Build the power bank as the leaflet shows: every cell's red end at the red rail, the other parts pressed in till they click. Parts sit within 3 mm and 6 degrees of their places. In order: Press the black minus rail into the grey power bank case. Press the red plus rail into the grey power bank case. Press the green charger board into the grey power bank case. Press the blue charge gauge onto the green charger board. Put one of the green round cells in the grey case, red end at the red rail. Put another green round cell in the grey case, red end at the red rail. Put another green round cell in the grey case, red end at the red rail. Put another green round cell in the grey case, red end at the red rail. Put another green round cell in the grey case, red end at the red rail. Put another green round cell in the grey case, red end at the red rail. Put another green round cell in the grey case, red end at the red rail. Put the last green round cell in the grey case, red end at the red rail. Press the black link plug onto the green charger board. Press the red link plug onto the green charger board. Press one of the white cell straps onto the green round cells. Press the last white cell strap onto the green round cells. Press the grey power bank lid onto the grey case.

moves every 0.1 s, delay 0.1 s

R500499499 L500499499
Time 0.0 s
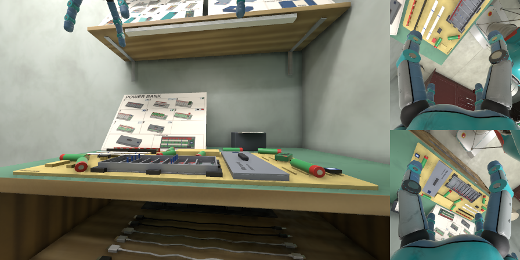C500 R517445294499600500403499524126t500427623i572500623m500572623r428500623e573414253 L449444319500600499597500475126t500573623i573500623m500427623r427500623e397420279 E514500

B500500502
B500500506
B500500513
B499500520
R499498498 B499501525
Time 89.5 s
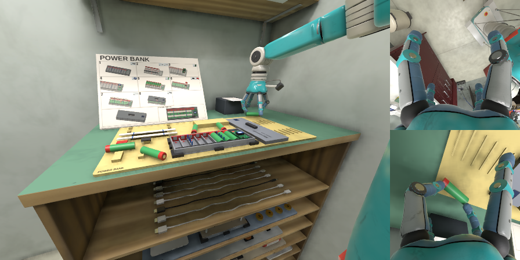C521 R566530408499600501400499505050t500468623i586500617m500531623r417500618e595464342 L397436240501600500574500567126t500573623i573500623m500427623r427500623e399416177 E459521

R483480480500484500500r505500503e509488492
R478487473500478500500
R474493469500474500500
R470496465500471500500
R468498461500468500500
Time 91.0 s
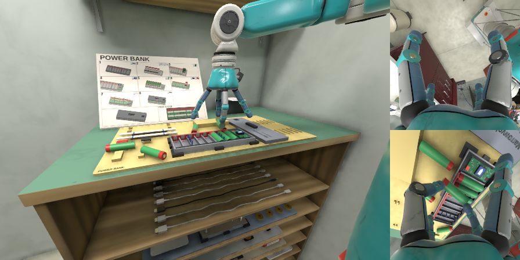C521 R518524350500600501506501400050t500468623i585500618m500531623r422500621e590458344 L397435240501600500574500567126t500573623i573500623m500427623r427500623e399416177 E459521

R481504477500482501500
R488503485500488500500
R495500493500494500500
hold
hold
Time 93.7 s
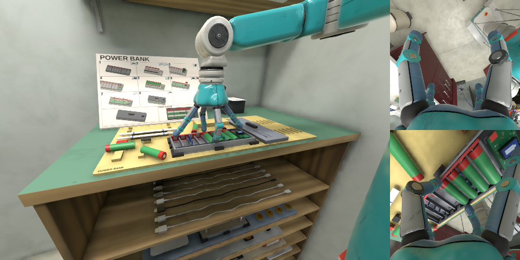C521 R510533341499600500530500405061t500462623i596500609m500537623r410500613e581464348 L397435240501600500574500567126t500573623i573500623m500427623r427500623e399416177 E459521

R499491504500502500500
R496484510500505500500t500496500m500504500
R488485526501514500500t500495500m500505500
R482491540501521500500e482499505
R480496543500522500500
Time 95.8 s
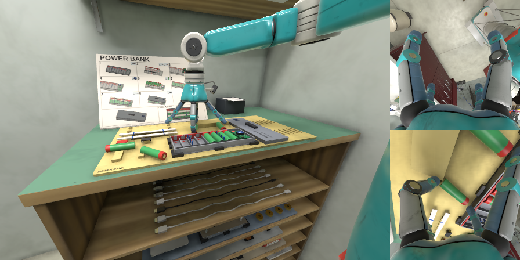C521 R500533362500600501493501400070t500458623i596500609m500542623r409500613e571467351 L397436240501600500574500567126t500573623i573500623m500427623r427500623e399416177 E459521

Rt500505500m500495500
R501499500t500505500m500495500
Rt500506500m500495500
Rt500506500m500495500
Rt500503500m500499500
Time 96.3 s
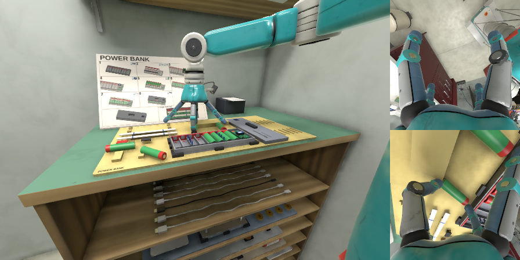C521 R500533362500600501493501400059t500464624i596500609m500536623r404500609e571467351 L397436240501600500574500567126t500573623i573500623m500427623r427500623e399416177 E459521

Rt500504499m500494499r501500500
Rt500506498i498500502m500490498r502500502
Ri496500503r504500503
R501498499t500506498i496500504m500490497r505500504
Rt500507498i496500503m500490497r505500504
R500499500i495500504m500489497r505500504
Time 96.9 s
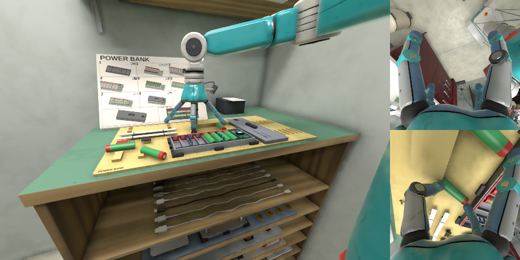C520 R500533362500600501493501400050t500468623i592500612m500532623r407500612e571467351 L397436240501600500574500567126t500573623i573500623m500427623r427500623e399416177 E459521

Rt500509498i495500504m500487497r505500504
Ri494500504m500486496r506500504
R500497500r506500504
R501491500
R501483499500502501500t500509497i496500502r505500503
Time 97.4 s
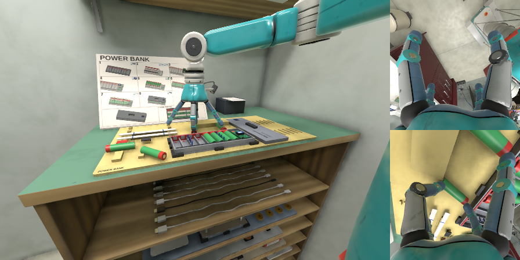C521 R500533362500600501493501400050t500469623i585500617m500532623r415500617e571467351 L397436240501600500574500567126t500573623i573500623m500427623r427500623e399416177 E459521

R501478497500509501500i495500503
R501478495500516500500
R501484493500523500500i495500502r503500501
R502491491500529500500e503491498
R503495490500534500500
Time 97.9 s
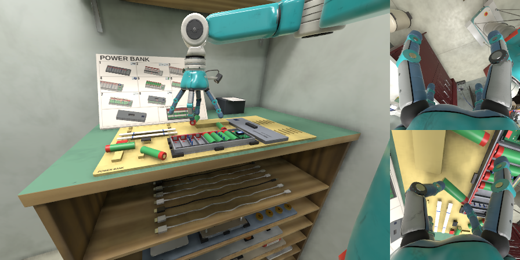C521 R501524360499600501471501404050t500469623i579500620m500532623r420500620e573463350 L397436240501600500574500567126t500573623i573500623m500427623r427500623e399416177 E459521

R503497489500538500500i498500501r503500501
R503498488499541500500
R503499488499544500500
R503499487500546500500
R503499486500547500500
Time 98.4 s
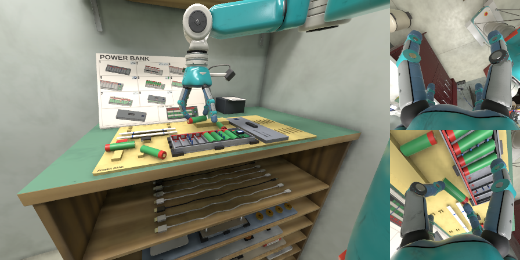C521 R502522354499600501414500449050t500469623i576500622m500532623r424500621e574460350 L397435240501600500574500567126t500573623i573500623m500427623r427500623e399416177 E459521

R504499486500547500500e502496499
R504499487500548500500e503496499
R503498487500547501500e502497499
R503499487500545501500e502498499
R503499488500543500500e501497499
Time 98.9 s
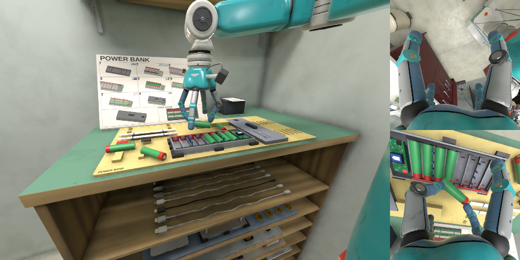C520 R504524347499600501406499534050t500469623i576500622m500532623r424500621e576460349 L397436240501600500574500567126t500573623i573500623m500427623r427500623e399416177 E459521

R503501489499540500500e500498499
R502502490499535500500
R502504491500531500500
R502504492500526500500
R502504494500520500500
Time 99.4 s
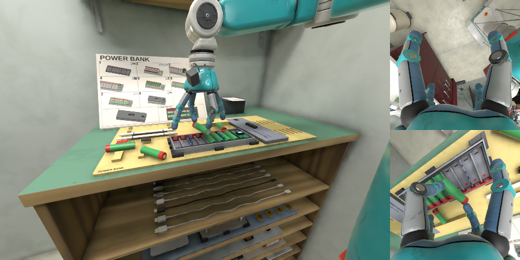C521 R505525341500600500451499587050t500469623i576500622m500532623r424500621e576459349 L397436240501600500574500567126t500573623i573500623m500427623r427500623e399416177 E459521

R501502497500512500500
hold
hold
R501503499501500500500
R501507499501501501500
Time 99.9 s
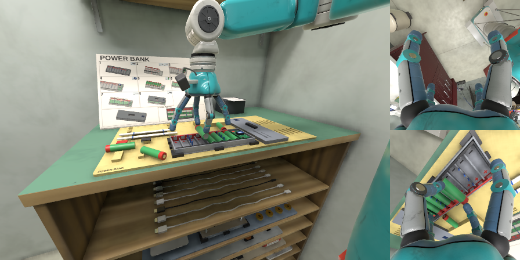C521 R505526340500600500469500595050t500469623i576500622m500532623r424500621e576459349 L397436240501600500574500567126t500573623i573500623m500427623r427500623e399416177 E459521

R501509499
R501510499
R501508499
R500505499
R500502499
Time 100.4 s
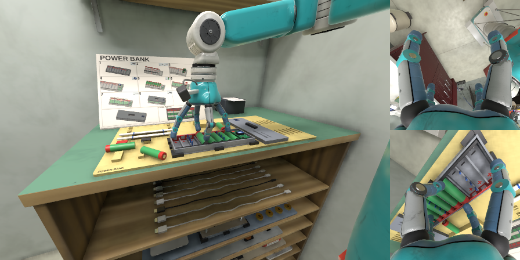C521 R505532340499600501470499595050t500469623i576500622m500532623r424500621e576462350 L397436240501600500574500567126t500573623i573500623m500427623r427500623e399416177 E459521

R500501499
Rt500506498i505500498m500491497r495500498
Rt500500499i512500494m500499499r487500493
Rt500496500i515500491m500504500r484500490
Rt500495500m500505500r487500491
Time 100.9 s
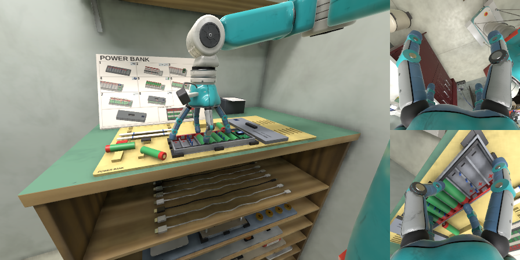C521 R505533340499600501470499595050t500468623i581500620m500532623r419500619e575462350 L397436240501600500574500567126t500573623i573500623m500427623r427500623e399416177 E459521

Rt500494501m500505501r490500492
R501499500i504500497
Rt500499500m500501500
hold
Rt500501500i503500497
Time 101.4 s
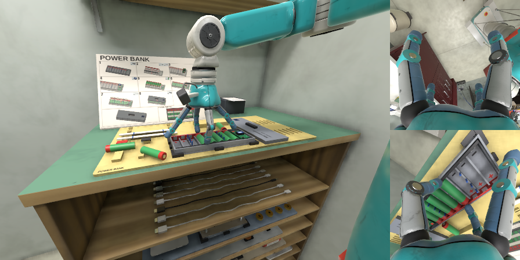C521 R505533340499600501470499595061t500462623i591500613m500537623r405500609e576462350 L397436240501600500574500567126t500573623i573500623m500427623r427500623e399416177 E459521

Ri503500497
Ri503500497
Ri506500495
R500497499
R497490498501498500500i503500497
R491484495501493500500t500496500i502500498m500504500
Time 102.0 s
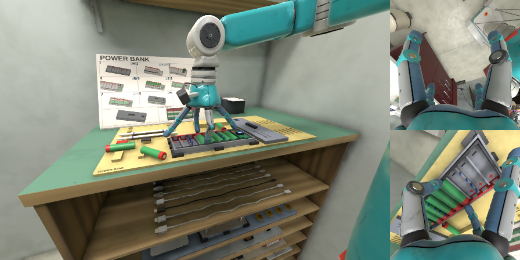C521 R505533340499600501470499595060t500463623i595500610m500536623r404500608e576462350 L397436240501600500574500567126t500573623i573500623m500427623r427500623e399416177 E459521

R478485487500482499500t500494500m500506500
R465490480499472499500t500495500i503500497
R456495476500465500500e449503505
R453499474500462500500e445504502
R458500476500466500500e451505499
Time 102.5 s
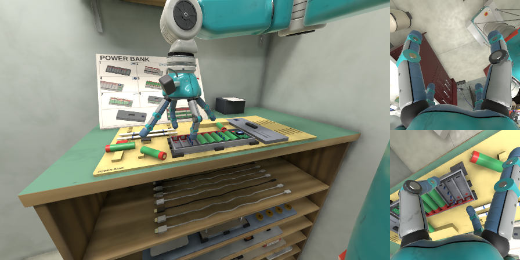C521 R491527332499600501436499577070t500458623i594500610m500542623r404500608e560462352 L397436240501600500574500567126t500573623i573500623m500427623r427500623e399416177 E459521

R469500481500475500500
R483499489500486500500
hold
hold
R501499500500500501500
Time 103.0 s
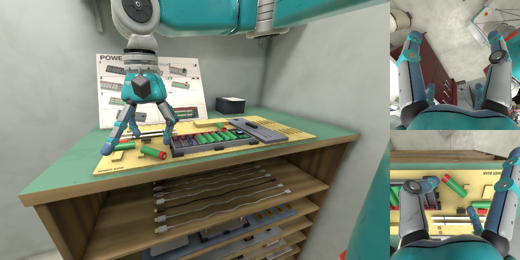C521 R477527323500600501411500546071t500458623i594500610m500542623r404500608e543464351 L397435240501600500574500567126t500573623i573500623m500427623r427500623e399416177 E459521

hold
hold
R501503499
R501507498
R501510498
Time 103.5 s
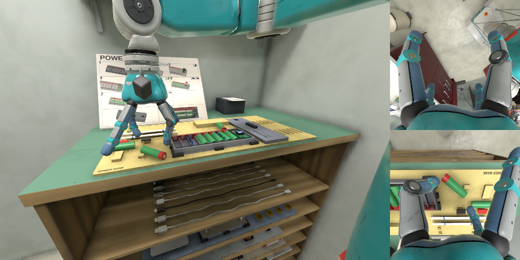C521 R477528323499600501411499546071t500458623i594500610m500542623r404500608e543464351 L397435240501600500574500567126t500573623i573500623m500427623r427500623e399416177 E459521

R501510499
R501508499
R500505500
R500502500
hold
